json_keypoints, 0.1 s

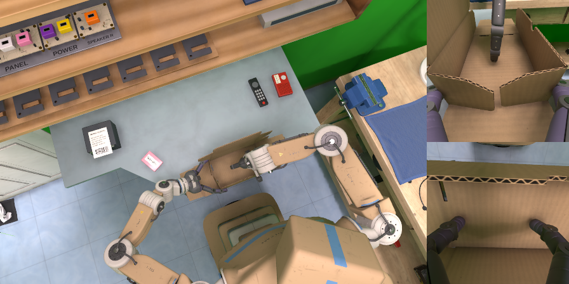R 386 -39 899, 14 2 -99, 0 100 2, 87, tips 0 -52 146, 0 51 146. L 380 86 906, -1 -93 -37, -100 1 0, 126, tips 0 73 145, 0 -73 145. Base. Camera 239 174 2087, 23 -10 -97, -37 -93 1
{"right": {"points": [368.3, -41.1, 1017.4, 385.7, -92.1, 897.6, 385.5, 14.8, 899.8], "thumb": [0.0, -52.5, 145.6], "index": [0.0, 51.0, 146.4]}, "left": {"points": [381.1, 197.9, 950.4, 307.3, 86.8, 906.2, 453.4, 86.0, 905.9], "thumb": [0.0, 73.2, 145.2], "index": [0.0, -73.3, 145.0]}, "base": [0.0, 0.0, 0.000]}

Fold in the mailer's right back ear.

{"right": {"points": [367.5, -38.6, 1008.5, 384.6, -95.5, 889.6, 384.7, 18.6, 889.8], "thumb": [0.0, -51.4, 146.6], "index": [0.0, 59.1, 147.2]}, "left": {"points": [381.4, 194.6, 947.8, 314.5, 82.9, 903.2, 449.3, 83.1, 904.2], "thumb": [0.0, 43.8, 151.4], "index": [0.0, -27.3, 151.0]}, "base": [0.0, -0.1, 0.000]}
